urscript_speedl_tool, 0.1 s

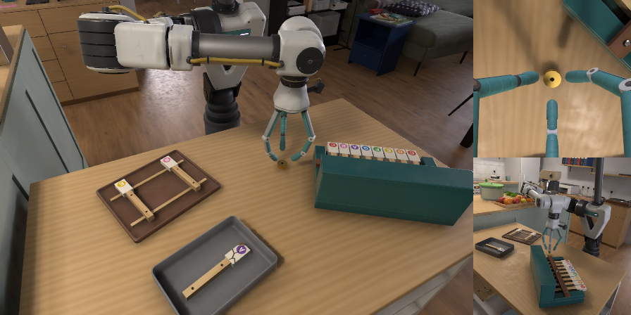R 121 488 587, 0 100 0, 0 0 -100, 40, tips 0 -26 199, 23 13 199, -23 13 199. Base. Camera 536, 0 65 76, 100 0 0

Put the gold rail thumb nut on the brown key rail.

speedl(in_tool([-0.002, 0.002, 0.062, 0.00, 0.00, 0.00]), a=5)
rq_move(198)
set_thumb([0.000, 0.000, 0.000])
set_index([0.000, 0.000, 0.000])
set_middle([0.000, 0.000, 0.000])
set_base([0.000, 0.000, 0.00])
